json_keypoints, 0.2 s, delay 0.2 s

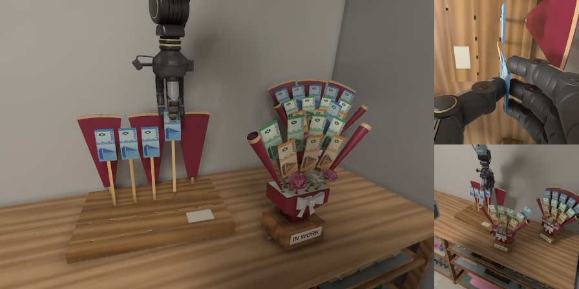R 879 1 343, 10 -3 -99, 97 -21 11, 0, tips 0 -11 175, 30 8 177, 0 9 178, -30 7 177. Base. Camera 188 232 490, 82 -47 -33, -49 -87 3
{"arm": {"points": [867.0, 4.5, 462.6, 869.6, 3.5, 342.2, 889.0, -0.8, 344.4], "thumb": [0.0, -11.2, 175.0], "index": [30.3, 8.0, 176.6], "middle": [0.0, 8.6, 178.0], "ring": [-30.3, 6.9, 177.0]}, "base": [0.0, 0.0, 0.000]}

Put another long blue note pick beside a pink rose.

{"arm": {"points": [829.8, -65.7, 495.4, 829.9, -61.1, 375.0, 849.5, -65.0, 376.6], "thumb": [0.0, 2.2, 168.7], "index": [30.3, 3.3, 174.8], "middle": [0.0, -1.2, 174.2], "ring": [-30.3, 1.7, 175.0]}}
